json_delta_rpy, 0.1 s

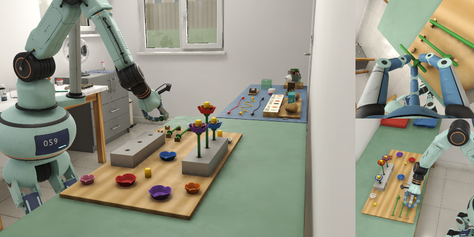R 360 315 85, -14 67 -73, 39 -64 -66, 22, tips 0 -18 146, 17 9 146, -17 9 146. Base. Camera 1316 -598 406, -67 70 -25, 73 68 -3

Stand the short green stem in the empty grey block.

{"arm": {"position": {"x": 1.2, "y": -1.7, "z": 1.4}, "rotation": {"roll": -0.3, "pitch": -0.5, "yaw": 0.0}, "grip": 0.05}}
